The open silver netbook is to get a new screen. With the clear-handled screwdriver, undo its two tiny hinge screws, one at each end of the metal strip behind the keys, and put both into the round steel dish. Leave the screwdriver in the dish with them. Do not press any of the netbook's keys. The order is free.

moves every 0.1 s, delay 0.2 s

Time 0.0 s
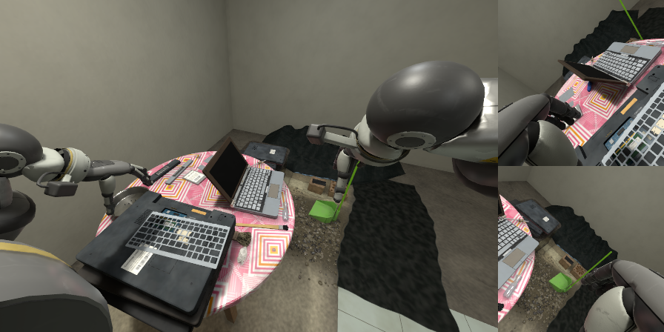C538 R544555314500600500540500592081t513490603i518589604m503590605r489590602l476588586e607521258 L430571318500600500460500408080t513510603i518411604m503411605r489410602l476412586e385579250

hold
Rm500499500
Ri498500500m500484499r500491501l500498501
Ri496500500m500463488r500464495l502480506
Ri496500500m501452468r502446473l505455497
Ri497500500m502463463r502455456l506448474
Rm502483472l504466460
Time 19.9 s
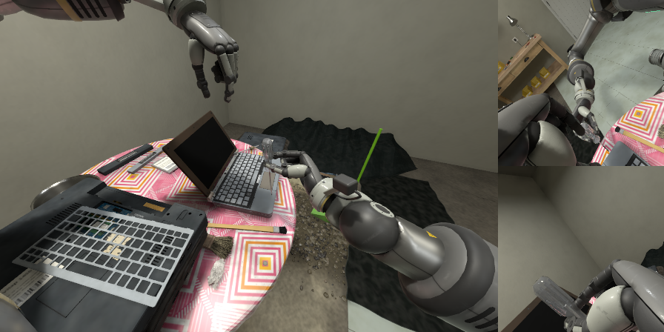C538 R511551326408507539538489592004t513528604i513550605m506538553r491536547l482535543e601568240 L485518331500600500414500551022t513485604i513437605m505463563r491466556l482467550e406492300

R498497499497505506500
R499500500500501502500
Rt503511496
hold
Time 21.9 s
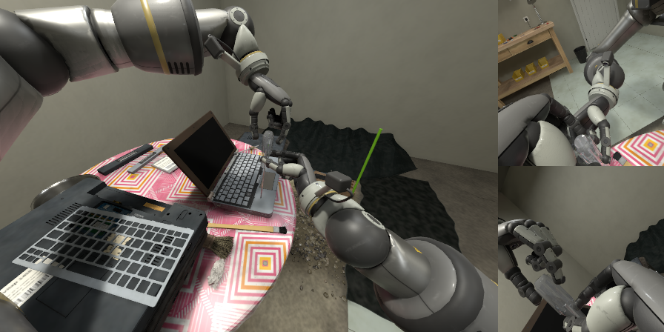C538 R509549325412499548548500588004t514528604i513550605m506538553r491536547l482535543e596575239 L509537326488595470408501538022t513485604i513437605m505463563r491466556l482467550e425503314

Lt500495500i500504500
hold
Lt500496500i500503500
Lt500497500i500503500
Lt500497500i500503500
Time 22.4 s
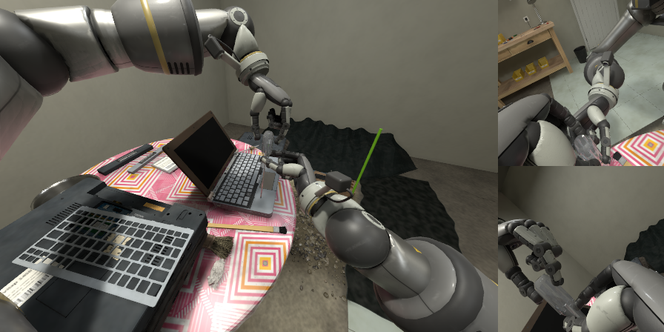C538 R509549325412499548548500588004t514528604i513550605m506538553r491536547l482535543e596575239 L509537326488595470408501538015t513480604i513441605m505463563r491466556l482467550e425503314

Lt500497500i500503500
Lt500497500i500503500
Lt500497500i500503500
Lt500497500i500503500
Lt500497500i500503500
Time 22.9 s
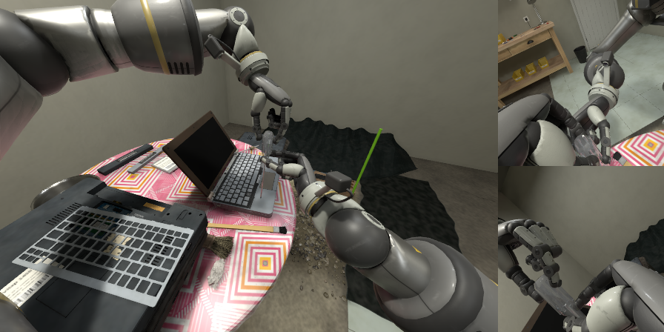C538 R509549325412499548548500588004t514528604i513550605m506538553r491536547l482535543e596575239 L509537326488595470408501538010t513476604i513444605m505463563r491466556l482467550e425503314

Lt499500500i499500500
Lt500494498i500507498m500500499r500500499l501500499
Lt501487496i502513496m500500497r500500497l501500498
Lt502483494i503517494
Lm500500497l501500498
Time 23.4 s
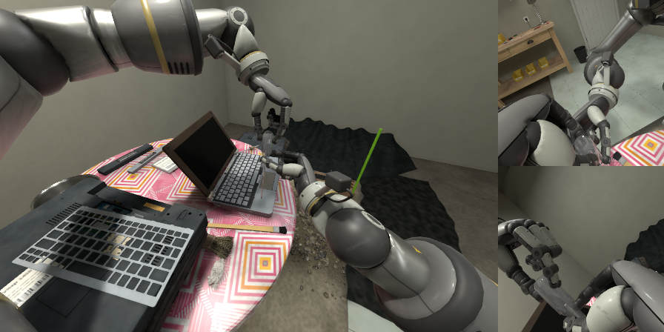C538 R509549325412499548548500588004t514528604i513550605m506538553r491536547l482535543e596575239 L509537326488595470408501538007t513474604i513446605m505463562r491466555l482467550e425503314

Lm500500497r500500498l501500498
Lr500500498
Rt500511497i502489496 Lm500500497r500500498l500500498
Rt500507498i501493498 Lr500500498l500500498
Rt500501500i500499500
Rt500499500i500501500 Lm500500498r500500498l500500498
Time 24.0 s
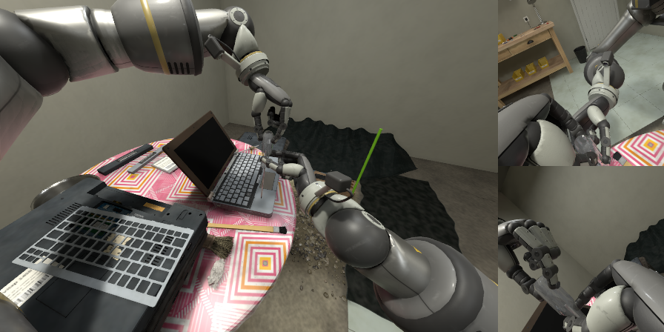C538 R509549325412499548548500588004t514527604i514550605m506538553r491536547l482535543e596575239 L509537326488595470408501538006t513473604i513447605m506463556r492466551l482467546e425503314

hold
Rt500499500i500501500
Lm500500498r500499498l500499499
Rt500496500i499504500
Rt499493500i499507500m500500503r500500502l500500502
Rm500499506r500498505l501498504
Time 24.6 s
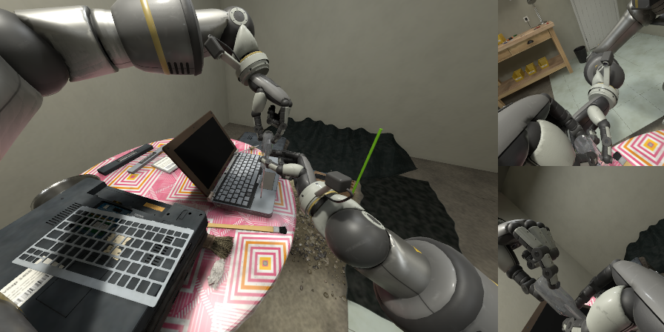C538 R509549325412499548548500588007t514525605i513552605m506538553r491536547l482535543e596575239 L509537326488595470408501538006t513473604i513447605m506463554r492466549l482466544e425503314

Ri500505500m500497505r500499503l500499503
Rm500499505r500498505l501498504
Rm500501503r500499504l500499503
Rm500501503
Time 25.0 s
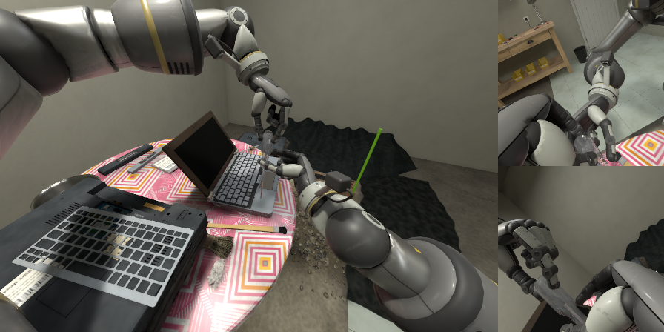C538 R509549325412499548548500588016t513519605i513559605m506536558r491535551l482534546e596575239 L509537326488595470408501538006t513473604i513447605m506463553r492466548l482466543e425503314

Rm500500502
R502500499r500500501l501500501
R508500495
R515500491
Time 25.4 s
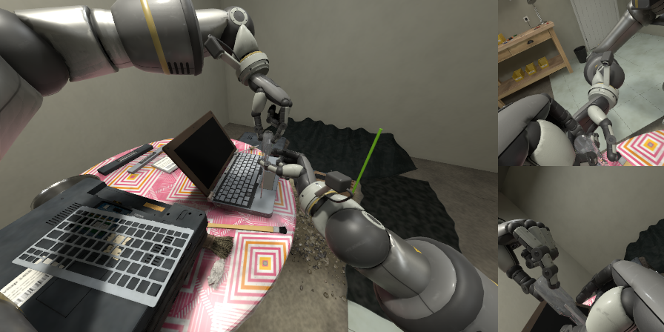C538 R510549325412499548548500588017t513519605i513560605m506537562r491534555l482533549e596575239 L509537326488595470408501538006t513473604i513447605m506463553r492466548l482466543e425503314

R520500488
R519500489
R511499494
hold
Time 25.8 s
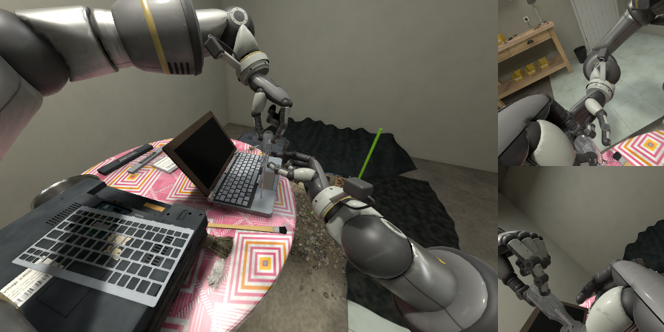C538 R517549321412499548548500588017t513519605i513560605m506536562r491534555l482533550e602573232 L509537326488595470408501538006t513473604i513447605m506463553r492466548l482466543e425503314

hold
R506500503493500497500t500502500i500499500e512477506 L487500504501505499500
R512499505486500494500t500505500i500495500 L475500509501510499500
R512498506483500493500t500506500 L471500510501512499500
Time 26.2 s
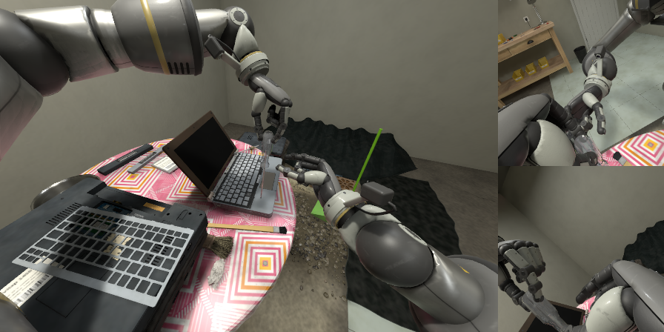C538 R518549320412500548548501588017t513519605i513560605m506536562r491534555l482533550e604569232 L508537326488595471408501540006t513473604i513447605m506463553r492466548l482466543e424503314

R510501507483500494500t500505500i500495500 L472501509501512499500
R505505510483500494500t500503499i500497499 L472500510501511499500
R498508511484499493500t500507498i501493498m500500499r500500499l500500499 L473500510501511499500
R495507509491496490500t499500500i500499500m500500501r500500501l500500501 L475500509501512499500
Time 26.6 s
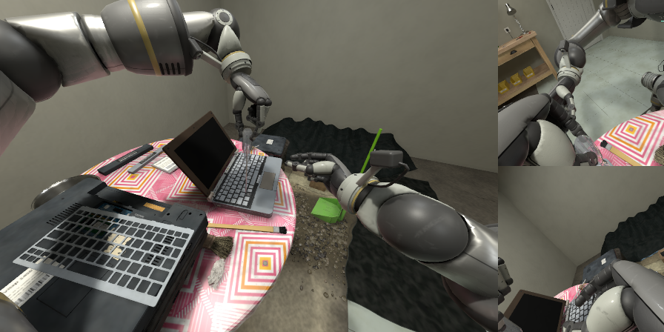C538 R523550324414521546549518585009t513524605i513555605m506536562r491534555l482533550e610552238 L495538331485596474416502555006t513473604i513447605m506463553r492466548l482466543e420505313

R495506507499491488500t500503499i500497499m499500500r500500499l500501500e500479511 L477501508501512499500
R494505506502489488500t500506498i500494498m500500498r500500498l500500498 L480501507501512500500
R494504506503488488500t500499501i500501501m500500501r501500500l500501500 L483501506501512500500
R493504506504488488500t500499501i500501501m500500501r500500501l500500501 L488501503500512500500
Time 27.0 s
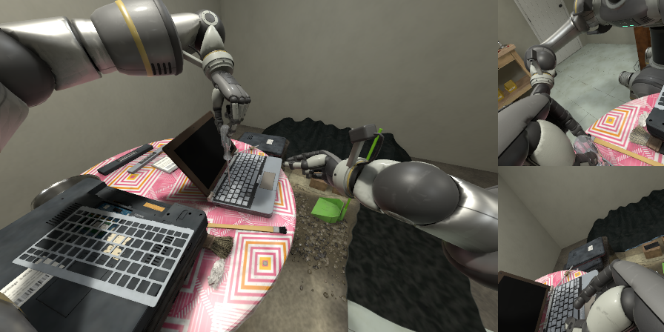C538 R521553327415538535545519587004t513528604i513551604m505536562r491534555l482533550e610543243 L484538335483596479428502569006t513473604i513447605m506463553r492466548l482466543e418506313

R493505506504488488500t500502500i500498500m499500500r500501500l501500500 L493501502500512500500
R492505506503488488500t500498500i500502500m500500501r500500501l500500501 L495501502500511500500
R492505506503488488500e494479512 L496501501500511500500
R491506506504487488500i499504501m500500501e494478512 L496500501500512500500
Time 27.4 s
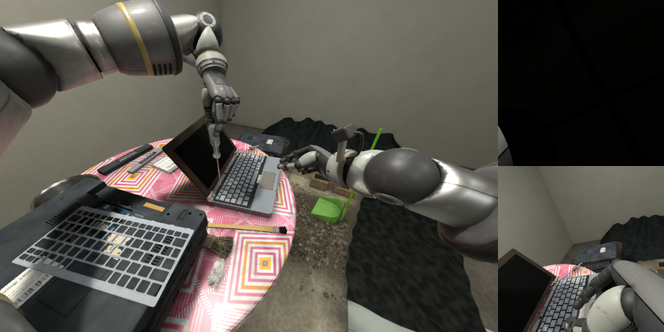C538 R518556329418552522530507595001t513530604i513549604m505536562r492534555l482533550e608536248 L479538336480596483442502581006t513473604i513447605m506463553r492466548l482466543e420506313

R490506506504487488500t500498501 L497500501500512500500
R490507506504488487500 L498501501500512501500
R489507506504488487500 L497501500500512501500e507495501
R489507506503488488500 L497501500500511500500e506485498
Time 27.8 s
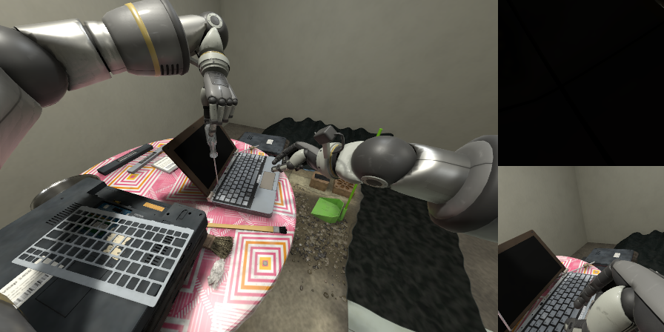C538 R514559331425566510511497599006t513526604i513553605m505536563r492534556l482533550e604527253 L477538337477596487457502590006t513473604i513447605m506463553r492466548l482466543e423506314

R489507507503488488500 L498501500500511500500e508481497
R489507507504488488500 L498500500500512500500
R488507506504488488500e491493509 L498501500500512500500e510482496
R488510506503488488500e484492515 L499503501500511500500e510480495
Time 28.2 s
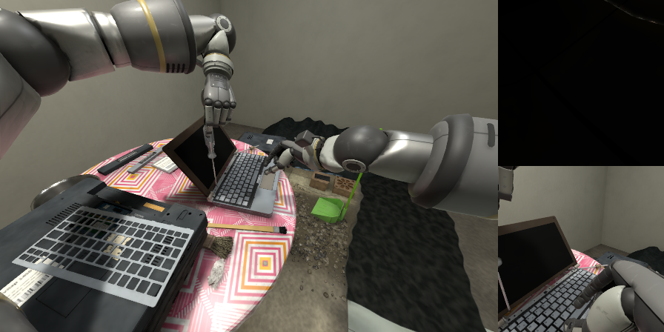C538 R510563335438579502492491599006t513526605i513553605m505536563r492534556l482533550e597520260 L476540337475596491474502597006t513473604i513447605m506463553r492466548l482466543e427501314

R488508507504488487500 L500500500501511500500e510483496
R486505506504488487500 L498499499501512500500e509487497
R487508506503488488500 L498501499500512500500e509488497
R488509507504488488500 L499502501500512500500e509490498
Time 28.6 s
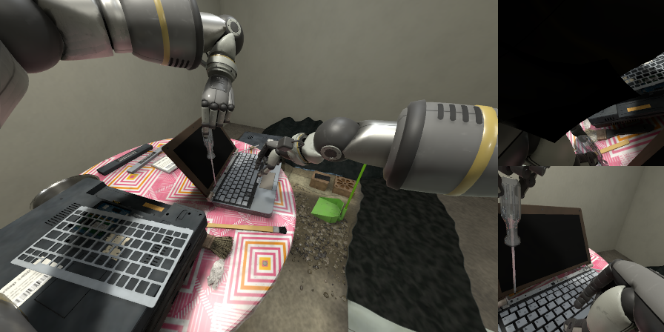C538 R505566337454589497471489595006t513526605i513553605m505536563r492534556l482533550e590516266 L475539337474596496491502600006t513473604i513447605m506463553r492466548l482466543e431493312

R487509506504487488500e482505513 L499501500500512500500e508490498
R486508506504487488500e482512513 L499500499500511500500
R487509506504488488500 L500501500500511500500e507493498
R487509506504488488500 L499502501500512500500
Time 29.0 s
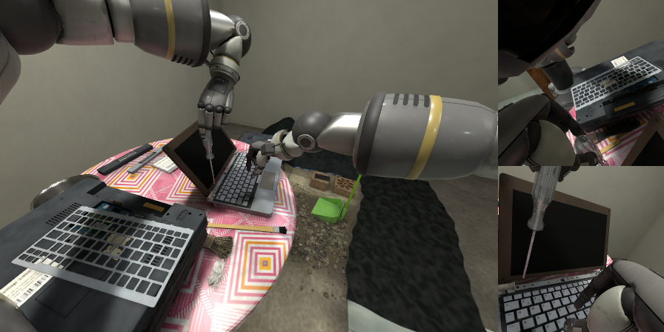C538 R499570339472596495452491587006t513526605i513553605m505536563r492534556l482533550e581519272 L475540337473596501510502599006t513473604i513447605m506463553r492466548l482466543e434489311

R487508505504488488500 L499500499500512500500e505493497
R487509506504488488500 L499501499500512500500
R488509506503489488500 L499502500500511500500
R492505503502493493500 L499501500500506500500
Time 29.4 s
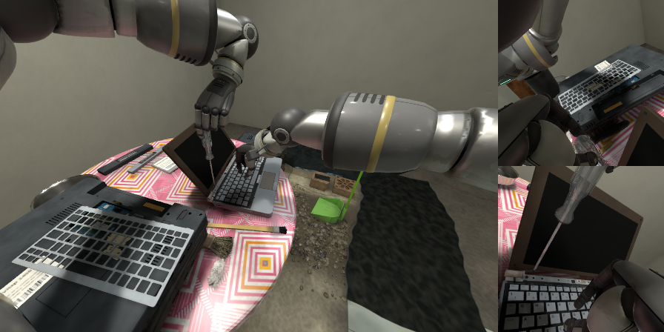C538 R494574342491600498435496576006t513526605i513553605m505536563r492534556l482533550e572519277 L475540337474596506528502596006t513473604i513447605m506463553r492466548l482466543e436486310

R497501500501498498500
hold
R500500500
L499501500
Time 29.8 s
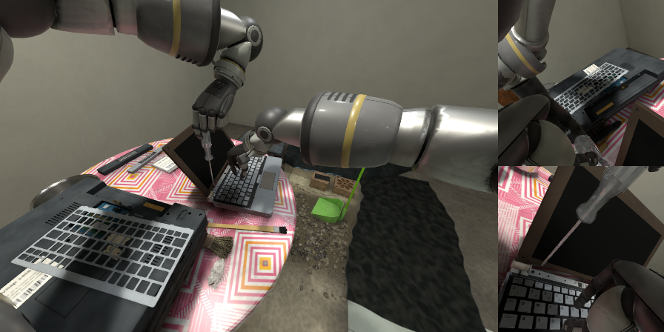C538 R492576343500600500429500570006t513526605i513553605m505536563r492534556l482533550e568519278 L474540337474596508535502594006t513473604i513447605m506463553r492466548l482466543e436486310

L499505499
L498509499
L497510500
L498507500
